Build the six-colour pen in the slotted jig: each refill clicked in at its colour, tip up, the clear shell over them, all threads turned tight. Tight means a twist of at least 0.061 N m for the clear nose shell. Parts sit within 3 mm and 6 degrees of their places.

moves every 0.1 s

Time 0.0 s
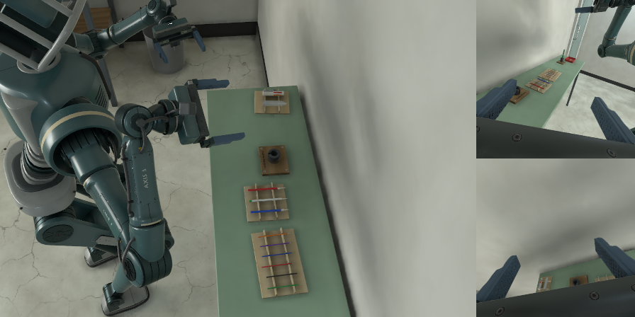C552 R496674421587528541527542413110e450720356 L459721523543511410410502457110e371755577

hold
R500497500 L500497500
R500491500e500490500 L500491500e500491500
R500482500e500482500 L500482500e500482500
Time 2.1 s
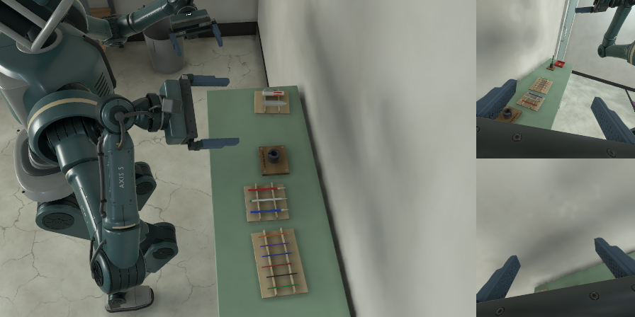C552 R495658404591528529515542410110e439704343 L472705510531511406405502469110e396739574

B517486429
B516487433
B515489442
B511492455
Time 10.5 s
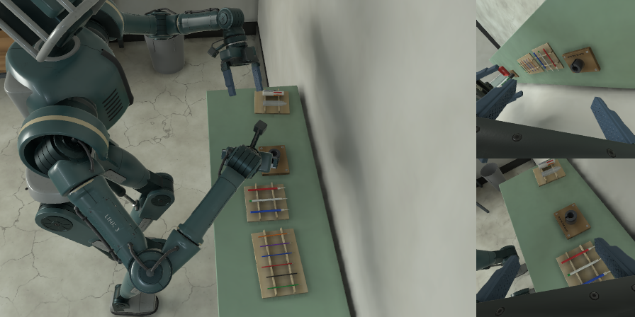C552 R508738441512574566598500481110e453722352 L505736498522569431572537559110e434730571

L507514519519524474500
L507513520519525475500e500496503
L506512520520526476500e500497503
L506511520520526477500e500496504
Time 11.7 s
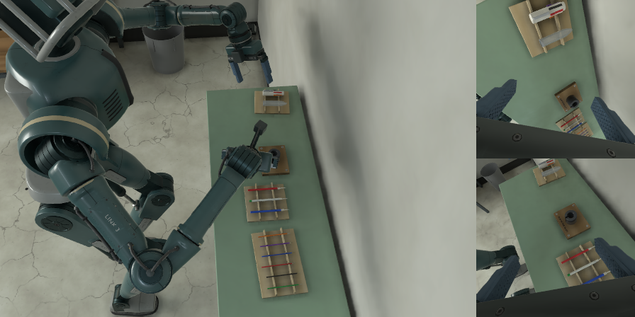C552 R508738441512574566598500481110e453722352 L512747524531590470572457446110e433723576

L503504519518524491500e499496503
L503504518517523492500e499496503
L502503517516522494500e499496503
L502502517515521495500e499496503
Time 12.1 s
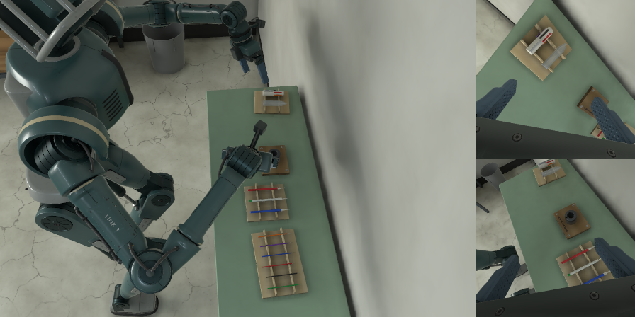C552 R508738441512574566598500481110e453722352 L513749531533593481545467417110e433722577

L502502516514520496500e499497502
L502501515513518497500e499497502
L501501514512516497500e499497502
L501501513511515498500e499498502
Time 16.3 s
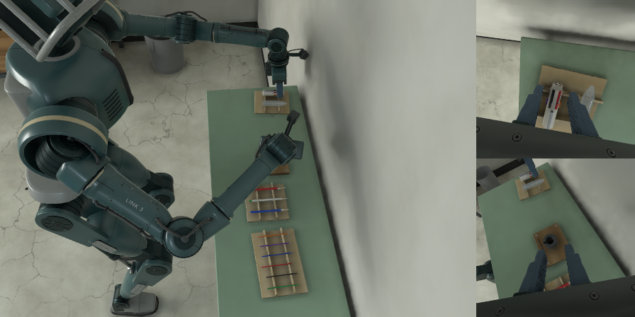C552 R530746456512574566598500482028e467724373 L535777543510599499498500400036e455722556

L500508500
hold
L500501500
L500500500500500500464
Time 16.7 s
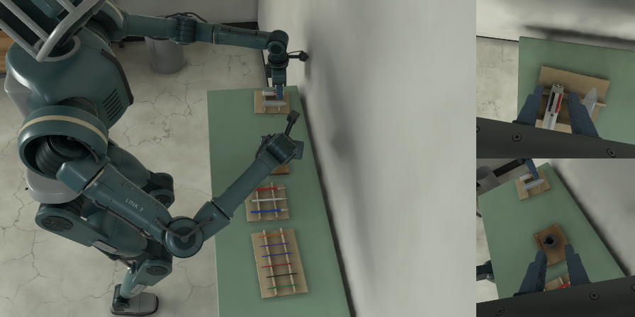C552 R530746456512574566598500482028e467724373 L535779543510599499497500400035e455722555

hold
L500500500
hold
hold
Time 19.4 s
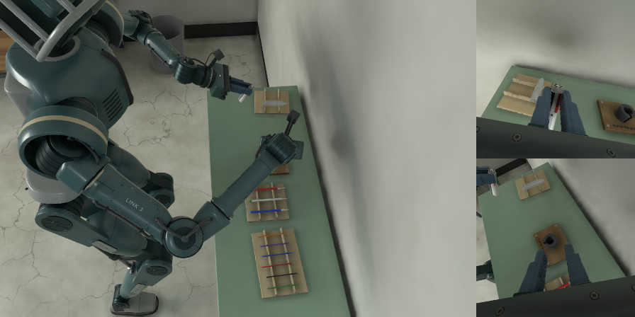C552 R530746457512574566598500482028e467724373 L509753521591541506506501400014e412735576

L484498476501501481500
L486499475501500481500
L490500474501499481500
L494501473501499481500
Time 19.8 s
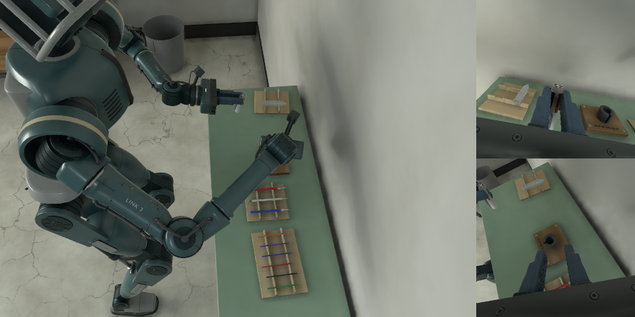C552 R530746457512574566598500482028e467724373 L502753509599512505505501400014e405745568

L500502474501499483500
L504503477501499485500
L507503482500499490500
L507503488
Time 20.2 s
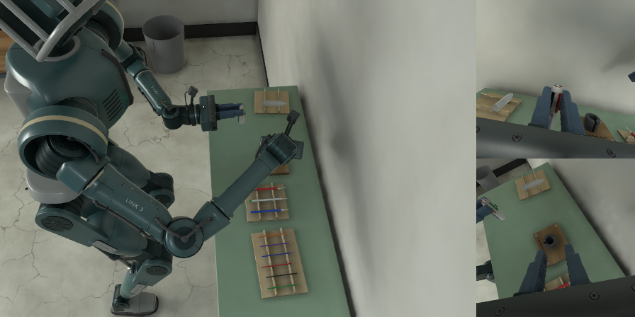C552 R530746456512574566598500482028e467724373 L502754500599492507507500400014e406753557

L505502495
hold
L500500500
hold
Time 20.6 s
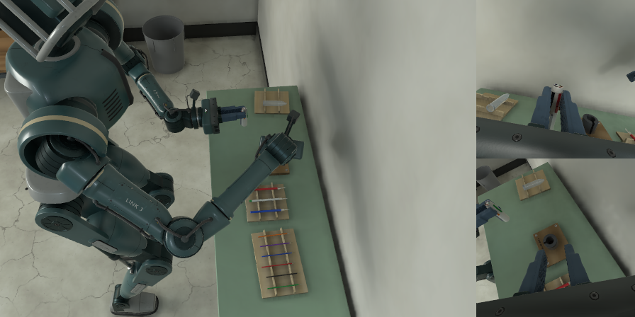C552 R530746457512574566598500482028e467724373 L504755498599490507507500400014e407753555

L501500498
L508500491
L517500483
L526501473
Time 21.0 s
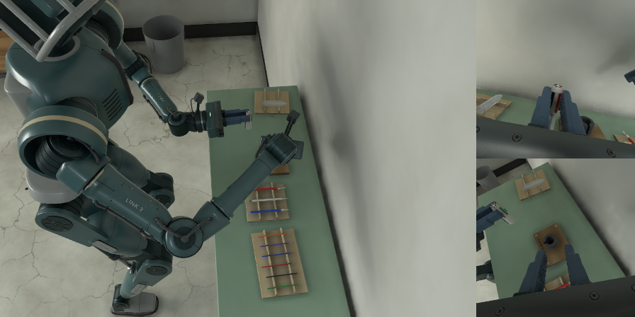C552 R530746457512574566598500482028e467724373 L507755494599490507507500400014e410755552

L531502466
L533503463
L532503465
L527503470
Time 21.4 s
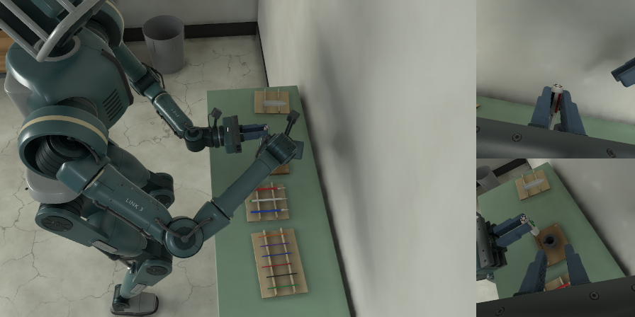C552 R530746456512574566598500482028e467724373 L522756478599490508508500400014e421758536

L520503477
L513504485
L509504491
L504503496
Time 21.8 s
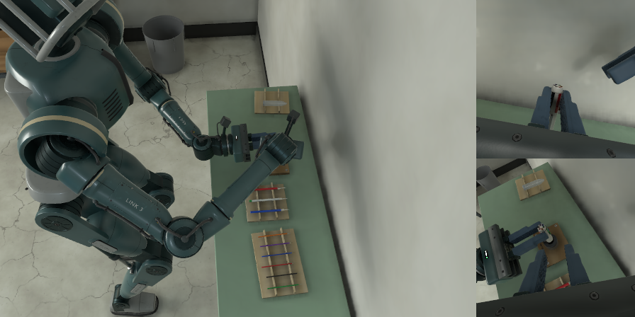C552 R530746457512574566598500482028e467724373 L527757473599490507507500400014e426758528

L501502499
hold
L500500500
hold
L498501500
L497503501
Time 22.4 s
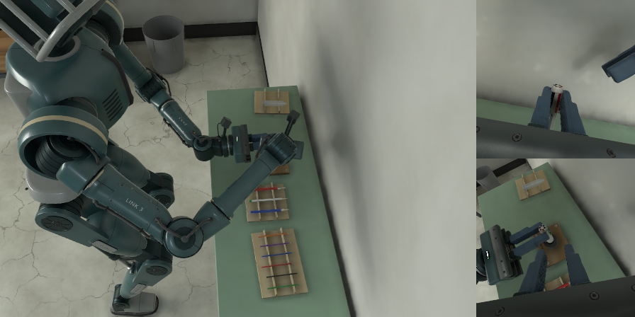C552 R530746456512574566598500482028e467724373 L527758472599491507507500400014e426758527

L498504501
L499504500
L500505500
L500506500
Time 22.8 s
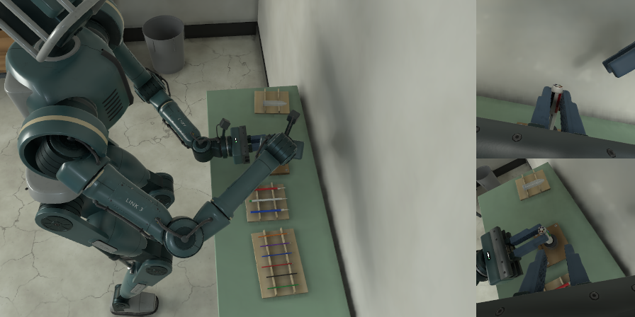C552 R530746456512574566598500482028e467724373 L527760472599490507507500400014e426758527

L500506500
L500506499
L500506499
L500506499
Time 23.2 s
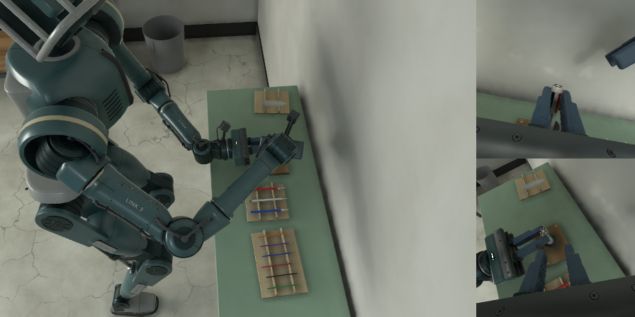C552 R530746457512574566598500482028e467724373 L527762473599490508508500400014e426758527

L499506500
L499506500
L499507500
L500506499
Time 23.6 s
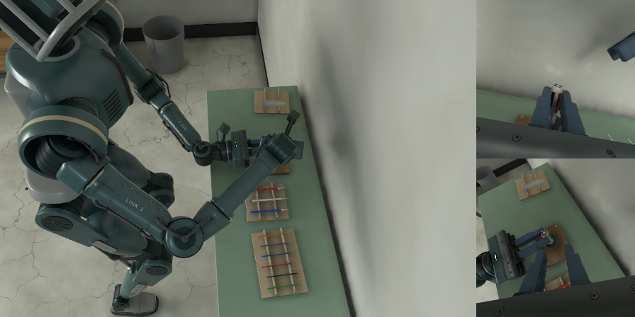C552 R530746457512574566598500482028e467724373 L527765473599490508508500400014e426758527

L500506499
L499506499
L499506500
L499506499
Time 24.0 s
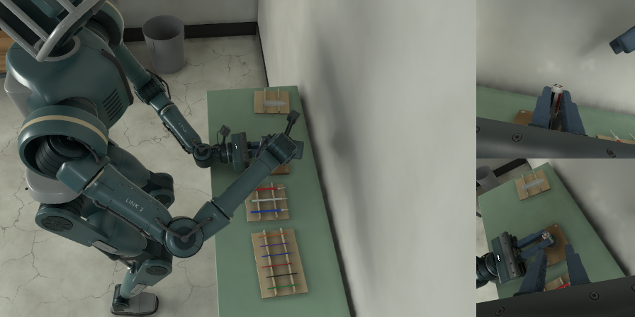C552 R530746457512574566598500482028e467724373 L527767473599490508508500400014e426758526

L499506499
L499507499
L500500500
hold
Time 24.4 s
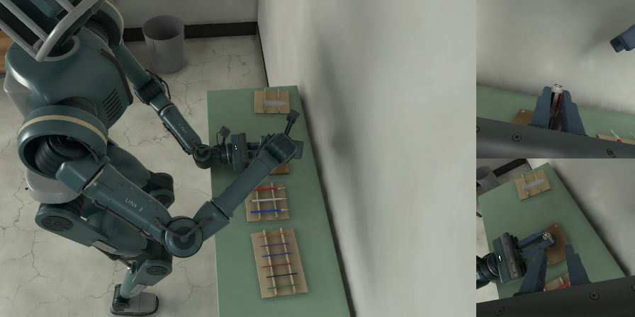C552 R529746457512574566598500482028e467724373 L527767473599490508508500400014e426758526

hold
hold
hold
hold
L499500499500500500529
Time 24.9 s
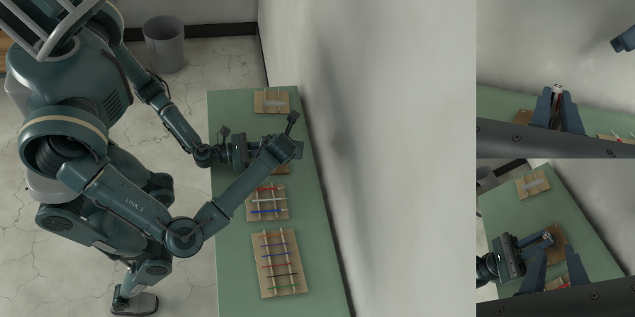C552 R530746457512574566598500482028e467724373 L527767473599490507507500400014e426758526

hold
hold
hold
hold
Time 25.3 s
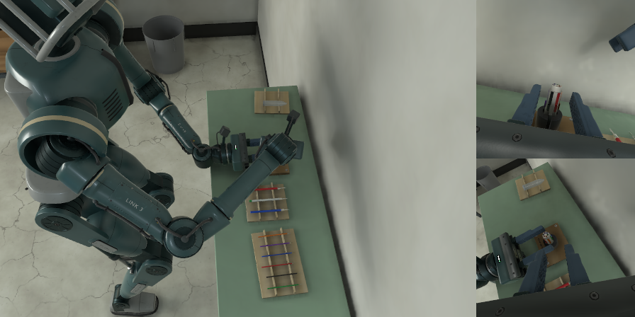C552 R530746456512574566598500482028e467724373 L527767472599490507507500400043e426758526

hold
L499499500
L491494500
L483487499
L477476498
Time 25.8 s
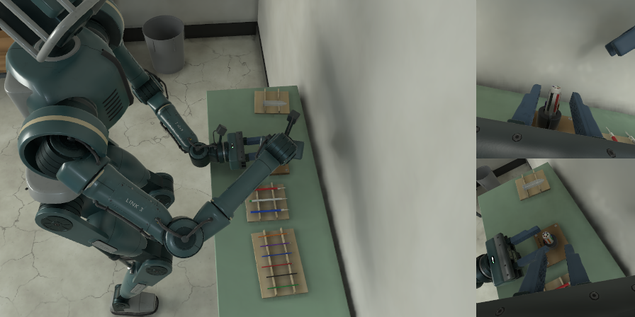C552 R530746457512574566598500482028e467724373 L523765472599491507507500400043e423759527

L477467498
L481464499
L485467499
L490473499
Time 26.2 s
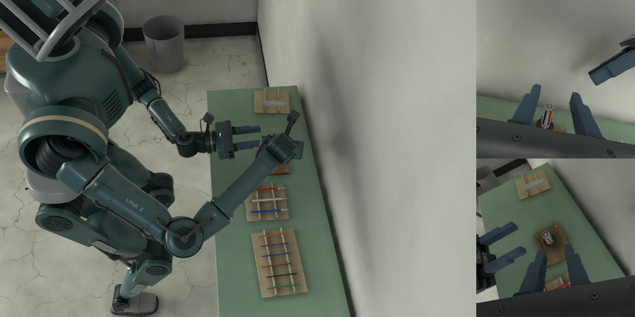C552 R530746457512574566598500482028e467724373 L515751471599491507507500400043e419760530

L494482500
L498491500
hold
L500499500
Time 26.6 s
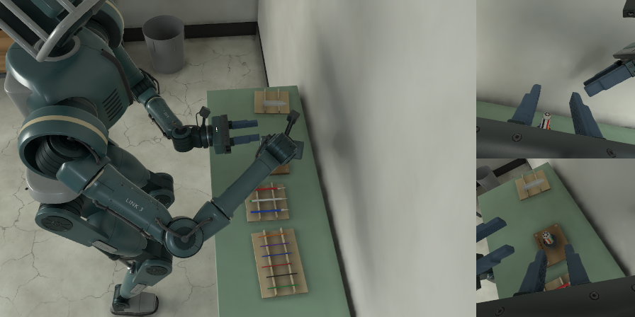C552 R530746457512574566598500482028e467724373 L513746471599491507507500400043e418760530

hold
L500500500
R498499498500501500497 L501501500500502501484
R492495489498507501500 L502501500501508502500
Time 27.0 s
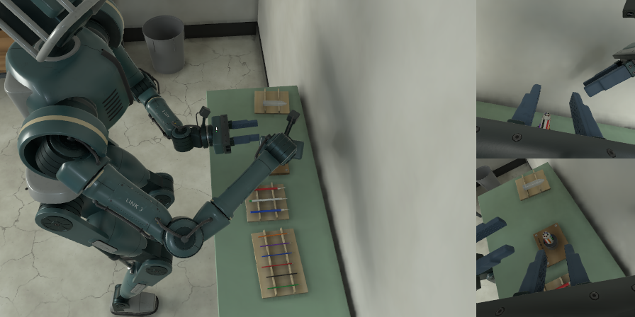C552 R529746456512574566598500481028e467724372 L513746471599491506506500400043e418760531

R487492477497513503500 L503500500502514502500
R491494466496517504500 L503500500503518503500
R498500459496518504500 L503500499503519503500
R505504456496518504500 L502499499503519503500
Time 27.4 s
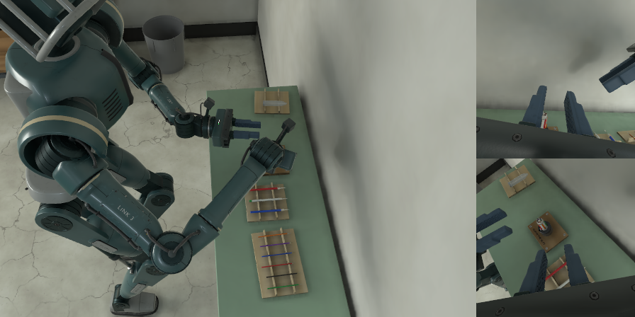C552 R526744444523578558592503460025e461722361 L514746471598495483483504401027e420756544

R509507455496518505500 L501500499503519503500
R511508454496518505500 L501500499503519503500
R512510453496518505500 L501500500503518503500
R511511452496517504500 L501499500503518502500
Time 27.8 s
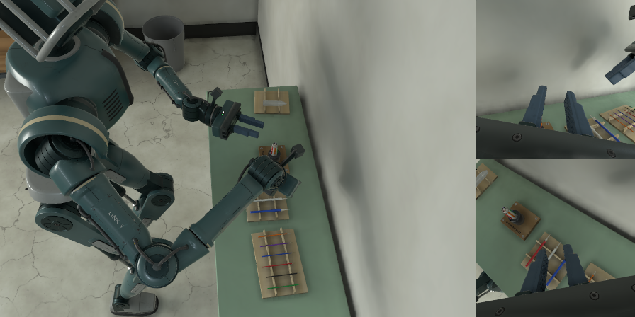C552 R530747424531583547578506438025e455720353 L515746471590500457457507410027e424748557

R510513451495517504500 L501499500504518502500
R508514450495517505500 L500499500504518502500
R506515450495518505500 L500499501504518503500
R503516450495518505500 L500500501504519503500
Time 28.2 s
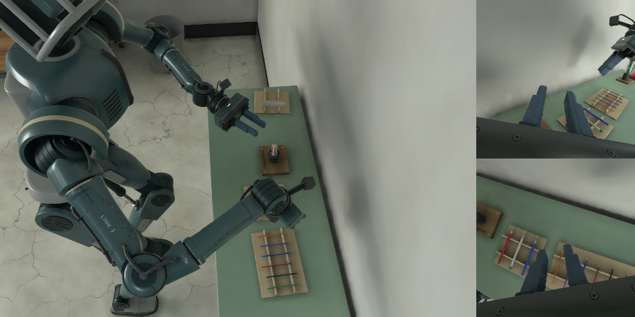C552 R534753403535588533559507420025e450717347 L515746471576506436435509424027e429737567

R501517451495518504500 L500499502505519502500
R499519453495517504500 L499499502505518502500
R499520454495517505500 L500498503506517502500
R501523456495518505500 L500499503507518502500
